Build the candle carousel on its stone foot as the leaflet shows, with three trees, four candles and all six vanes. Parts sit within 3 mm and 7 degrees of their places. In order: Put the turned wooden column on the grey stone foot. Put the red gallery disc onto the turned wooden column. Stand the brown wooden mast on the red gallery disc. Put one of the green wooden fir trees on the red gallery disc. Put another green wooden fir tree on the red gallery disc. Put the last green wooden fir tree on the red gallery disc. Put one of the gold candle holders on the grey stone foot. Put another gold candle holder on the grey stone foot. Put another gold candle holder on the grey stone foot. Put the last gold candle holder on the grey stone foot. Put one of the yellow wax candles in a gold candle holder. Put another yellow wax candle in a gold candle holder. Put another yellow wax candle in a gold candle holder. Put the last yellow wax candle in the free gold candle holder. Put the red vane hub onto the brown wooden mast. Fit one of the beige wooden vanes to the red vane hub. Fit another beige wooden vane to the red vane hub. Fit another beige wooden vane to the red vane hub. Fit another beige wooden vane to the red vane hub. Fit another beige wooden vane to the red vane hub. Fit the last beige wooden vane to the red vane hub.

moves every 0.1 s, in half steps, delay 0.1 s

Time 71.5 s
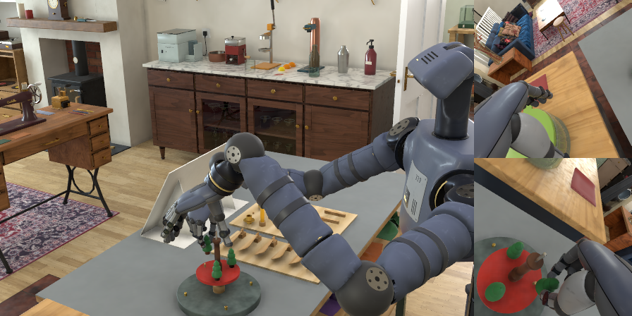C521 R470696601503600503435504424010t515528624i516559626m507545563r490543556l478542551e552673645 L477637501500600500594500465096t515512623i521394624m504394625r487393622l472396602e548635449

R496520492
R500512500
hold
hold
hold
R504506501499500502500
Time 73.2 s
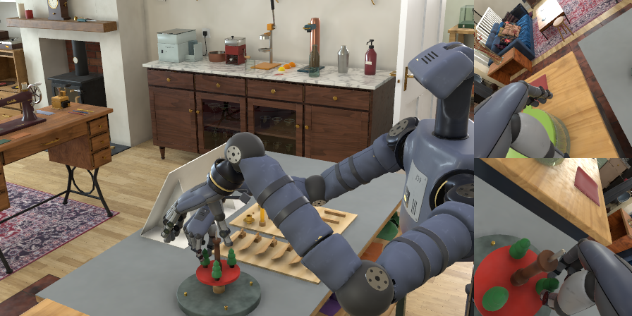C521 R470704600501600502436502423010t515528624i516559626m507545563r490543556l478542551e554676645 L477636502500600500594500465096t515512623i521394624m504394625r487393622l472396602e548635449

Rt500498500i500501500
Rt500497500i500502500
Rt500497500i500504500
Rt500494500i500510500m500500502r500499502l500499501
R500498500t500501500i500504500m500498506r500496504l501498505
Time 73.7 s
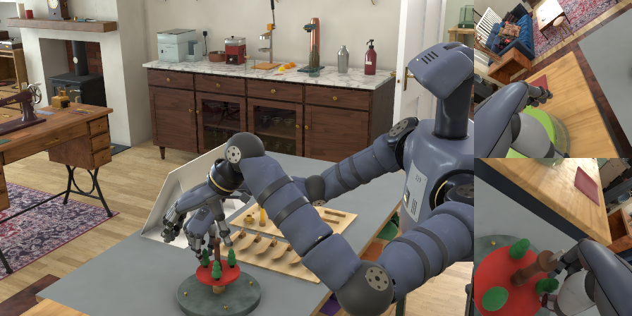C521 R470703600501600502436502423016t515524624i516564626m507545563r490543556l478542551e554676645 L477636502500600500594500465096t515512623i521394624m504394625r487393622l472396602e548635449

R500490500t500494500i500509500m499499506r500499505l500499504
R502478501i500508500m499500506r500499503l501498504
R502460505500502500500m500500506r500500502l500499504
R505444515r500500502l501499504
R515442546500504500500r500500502
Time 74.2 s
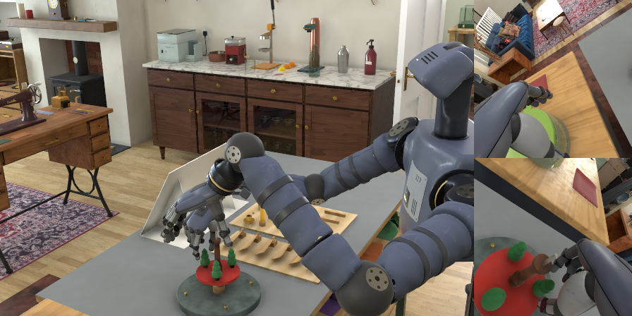C521 R470699600501600502436502424027t515518624i515575626m506544571r490541561l479539556e554675646 L477636502500600500594500465096t515512623i521394624m504394625r487393622l472396602e548635449

R527452582500508500500r500500502
R538470612500516500500r500500502
R544486625498520499500r500500502
R544500629498522499500r500500502
R543508626500524500500
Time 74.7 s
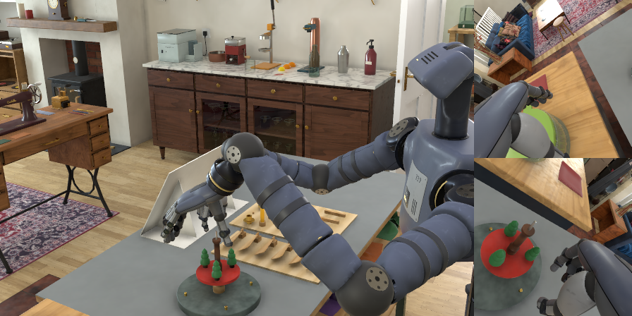C521 R479688626500600501426501432028t515517624i515576626m507544574r490541565l479539559e566672664 L477636502500600500594500465096t515512623i521394624m504394625r487393622l472396602e548635449

R544514625501524498500
R543516626501524498500
R543520628498524499500
R541522628500524500500e571494539
R541524626500524500500
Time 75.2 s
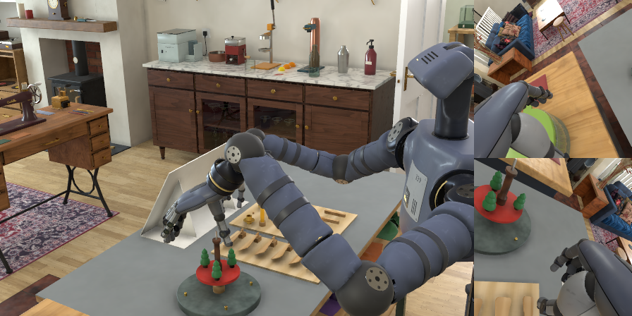C521 R491693660501600501413501450028t515517624i515576626m507544574r490541566l479539559e586671678 L477636502500600500594500465096t515512623i521394624m504394625r487393622l472396602e548635449

R542526624500526500500
R544526625500526500500
R544528625500524500500
R541530626500524500500
R542532624501524498500
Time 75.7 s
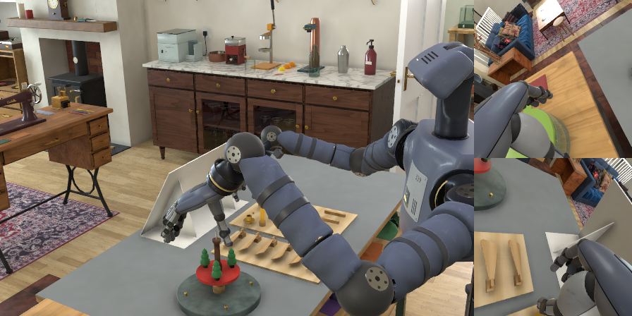C521 R501699690500600500405500469028t515517624i515576626m507544574r490541566l479539559e598668683 L477636502500600500594500465096t515512623i521394624m504394625r487393622l472396602e548635449

R540534623503524499500
R540538619502522501500
R536540607502518501500
R533540591500514500500
R524538568500508500500
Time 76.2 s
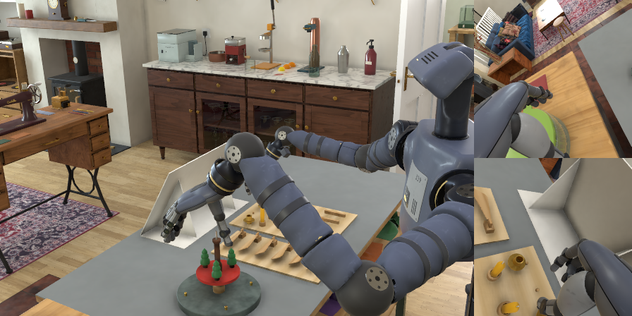C521 R513709724500600499400500491028t515517624i515576626m507544574r490541566l479539559e602666685 L477636502500600500594500465096t515512623i521394624m504394625r487393622l472396602e548635449

R516538550503504499500
R507532528503502499500
R502524511
R502514501
hold
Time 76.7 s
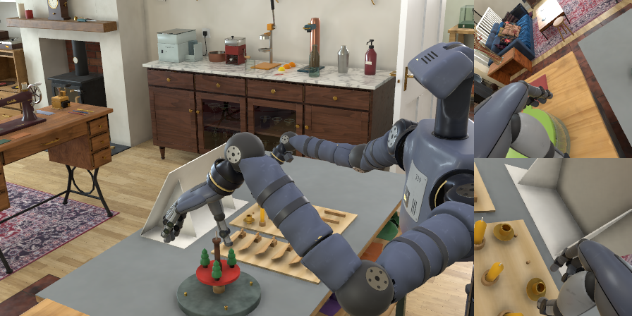C521 R516718733500600500400500494028t515517624i515576626m507544574r490541566l479539559e598666684 L477636502500600500594500465096t515512623i521394624m504394625r487393622l472396602e548635449

hold
hold
R498506499t500505500i500494500
R498514499
R500524500t500505500i500493500
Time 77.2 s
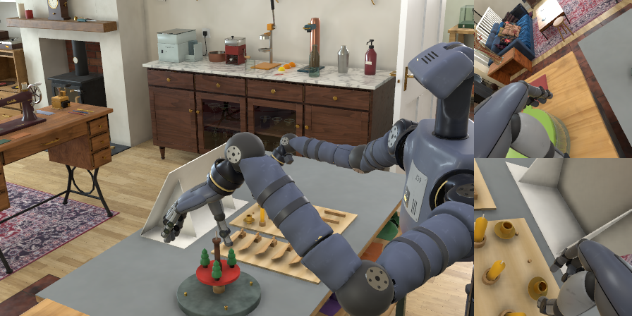C521 R517719733500600500400500494024t515519625i515573626m507544574r490541566l479539559e598666684 L477636502500600500594500465096t515512623i521394624m504394625r487393622l472396602e548635449

R500528500t500505500i500493500
R500524500i500493500
R500516500t500504500i500493500
Rt499505500i500493500
R500502500502500501500t500505500i501493500
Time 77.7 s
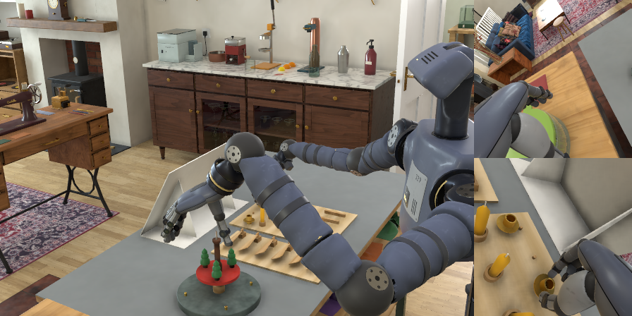C521 R516725733500600500400500494011t515527625i516561626m507544574r490541566l479539559e596668683 L477636502500600500594500465096t515512623i521394624m504394625r487393622l472396602e548635449

Rt500505500i501492500
Rt500503499i500495498
Rt500508498i501490496m499500499r500500499l500500499
Rt501514496i502486494m500500497r500500497l500500497
R500498500t502516495i503486494l501500497
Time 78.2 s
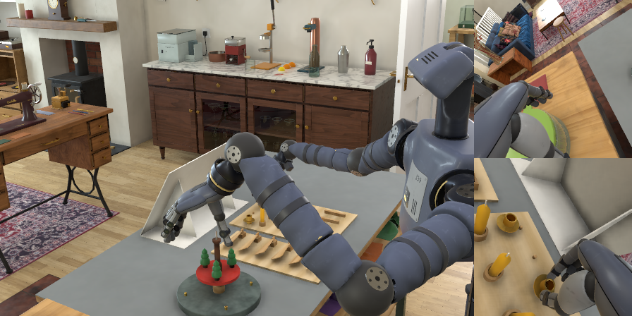C521 R516725733500600501400500494008t515528625i516557626m506544573r490541564l479539558e596668683 L477636502500600500594500465096t515512623i521394624m504394625r487393622l472396602e548635449

R501488498t502517495i503485495m500500497r500500497
R499476497m500500497r500500497l501501497
R493464491m500500497
R484454479i502484494m500500497r500500497l500500498
R465448455500502500500t502515496m500500497r500500497l500500498
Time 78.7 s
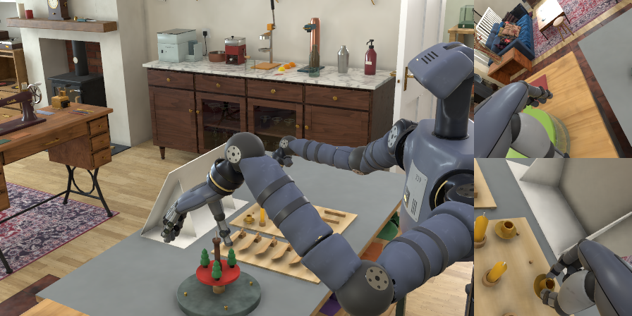C521 R515719732500600501400500494007t515529624i517558626m507544568r491540560l479540554e597667684 L477636502500600500594500465096t515512623i521394624m504394625r487393622l472396602e548635449

R446444433500506500500
R433446414498510499500i501484494m500500497r499501498
R428448406497512501500l500501499
R426452400499514502500
R426456399500516500500m500501498r500501499l500501499
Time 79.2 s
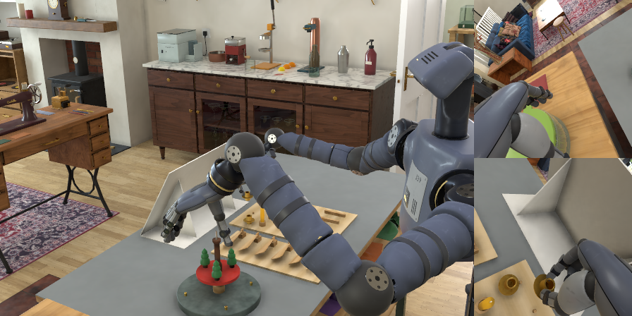C521 R499705712500600500400500501007t515529624i516558626m507544564r490541557l479540552e596668683 L477636502500600500594500465096t515512623i521394624m504394625r487393622l472396602e548635449

R429458397498518499500
R431458396497516501500
R435458393499516502500r500501499l500501500
R438460390500516500500
R443462388500516500500
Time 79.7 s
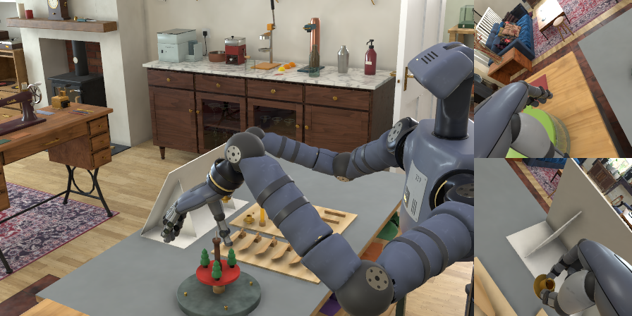C521 R481694684500600500401500517008t515529624i516558626m507545562r490542556l478541551e582670677 L477636502500600500594500465096t515512623i521394624m504394625r487393622l472396602e548635449

R446462385500516500500
R451464382500518500500
R457466380500518500500
R462470377500516500500
R465474374500516500500
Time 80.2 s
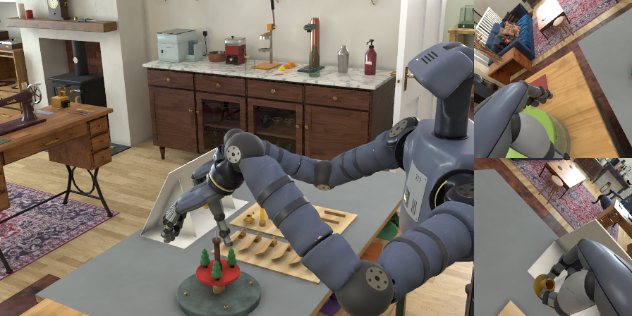C521 R467685653500600500405500532008t515529624i516558626m507545562r490543556l478542551e563671663 L477636502500600500594500465096t515512623i521394624m504394625r487393622l472396602e548635449

R469482374500516500500
R473490371500516500500
R477502370500516500500
R481514372500516500500
R484532375500516500500
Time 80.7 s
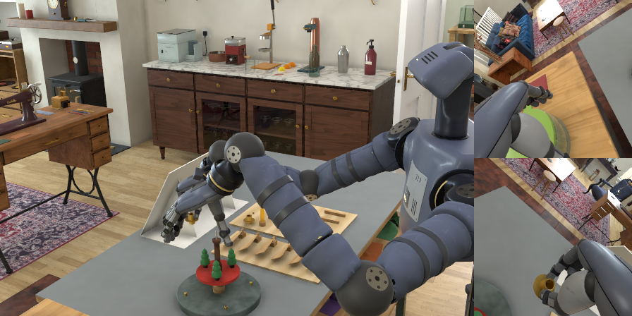C521 R459682619500600500411500546008t515529624i516558626m507545562r490543556l478542551e548670641 L477636502500600500594500465096t515512623i521394624m504394625r487393622l472396602e548635449

R487550383500516500500
R489572400500516500500
R493590421500514500500
R496594447500508500500
R498590470499504502500e511520474
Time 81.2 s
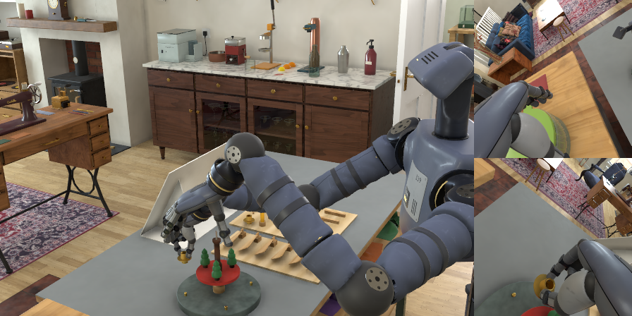C521 R456702592501600500418501558008t515529624i516558626m507545562r490543556l478542551e545674617 L477637501500600500594500465096t515512623i521394624m504394625r487393622l472396602e548635449

R498576487499504502500e510516489
R500560494
R501540498
R500522500
R502510501
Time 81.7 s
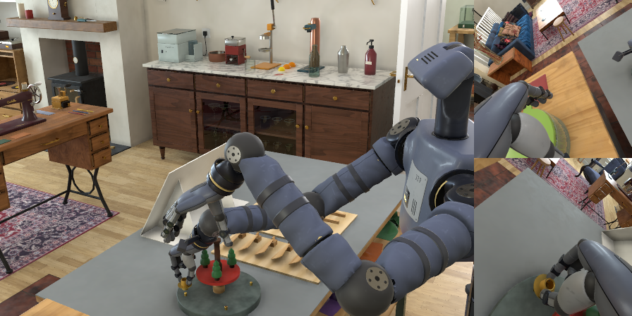C521 R456717590500600500419500559008t515529624i516558626m507545562r490543556l478542551e547677614 L477637502500600500594500465096t515512623i521394624m504394625r487393622l472396602e548635449

hold
hold
hold
R500506500502500501500
R500512500506500500500
R500516500
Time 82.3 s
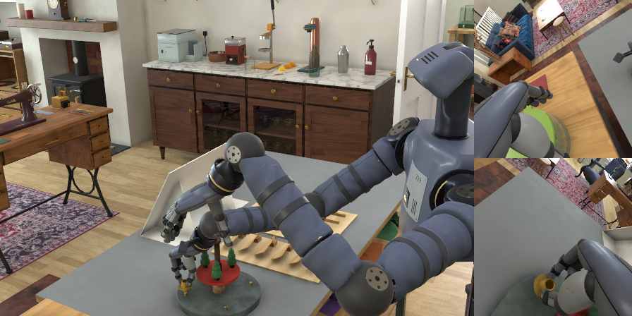C521 R456718590500600501419499559008t515529624i516558626m507545562r490543556l478542551e547677614 L477636502500600500594500465096t515512623i521394624m504394625r487393622l472396602e548635449

R500516500
R500516500
R500512500
R500506500
hold
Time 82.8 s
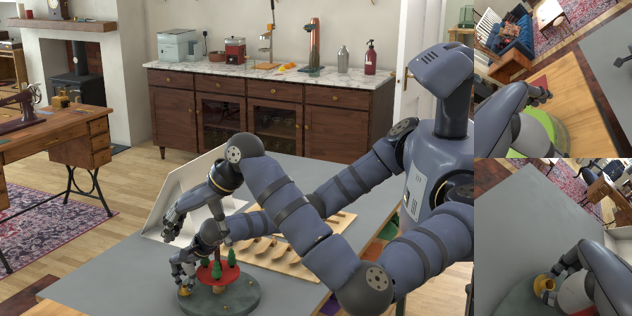C521 R456722590500600503419498559008t515529624i516558626m507545562r490543556l478542551e547677613 L477636502500600500594500465096t515512623i521394624m504394625r487393622l472396602e548635449

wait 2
Rt502508498i501492497
R500500500t500501500i500500501
Rt500498500i500501500
Rt500497500i500502500
Rt500496500i500503499
Rt500493500i499511499m500500502r500499502l500499501
